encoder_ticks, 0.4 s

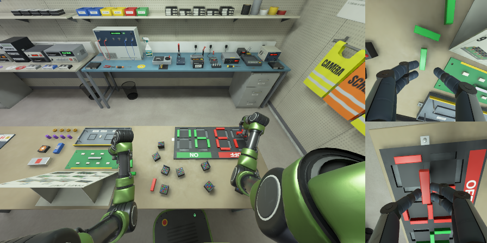R joints 38 20 88 19 -72 152, 546 -547 873, 0 0 -100, -98 17 0, 13, tips 0 -16 145, 12 14 146, -12 14 146. L joints -1 8 104 -43 -111 -101, 497 285 875, 0 0 -100, -9 100 0, 29, tips 0 24 145, 12 -23 147, -12 -23 147. Torso joints 624. Base. Camera 110 -17 1626, 63 -12 -76, -19 -98 0
2485,2279,3048,2261,1224,3774,13,0,-16,145,12,14,146,-12,14,146,2040,2144,3237,1556,782,899,29,0,24,145,12,-23,147,-12,-23,147,624,0,0,2048

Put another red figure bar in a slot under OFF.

2496,2273,3020,2275,1250,3747,0,0,-5,141,12,5,143,-12,5,143,2034,2140,3216,1562,797,919,29,0,24,145,12,-23,147,-12,-22,147,624,0,0,2048
